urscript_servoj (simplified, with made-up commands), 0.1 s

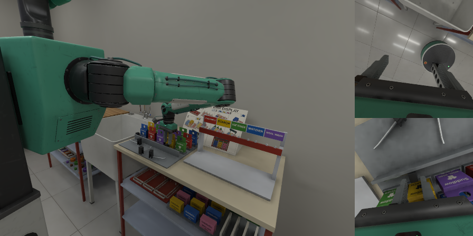R joints 86 44 -109 106 -99 69 -93, 541 -214 69, 0 0 -100, 39 92 0, 30. L joints 110 90 -86 117 102 -111 29, 401 502 375, 0 0 -100, 0 -100 0, 110. Torso joints 738. Base. Camera -276 -592 481, 89 35 -28, 38 -92 6
right: servoj([1.5039, 0.7755, -1.9110, 1.8516, -1.7315, 1.2120, -1.6304])
right: rq_move(186)
left: servoj([1.9263, 1.5742, -1.5042, 2.0400, 1.7724, -1.9428, 0.5042])
left: rq_move(0)
set_torso([0.738])
set_base([0.000, 0.000, 0.0000])

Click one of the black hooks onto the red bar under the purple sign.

right: servoj([1.4912, 0.7619, -1.9386, 1.8347, -1.7480, 1.1771, -1.6259])
left: servoj([1.9280, 1.5732, -1.5026, 2.0385, 1.7740, -1.9458, 0.5044])
set_torso([0.737])
set_base([0.000, 0.000, 0.0003])
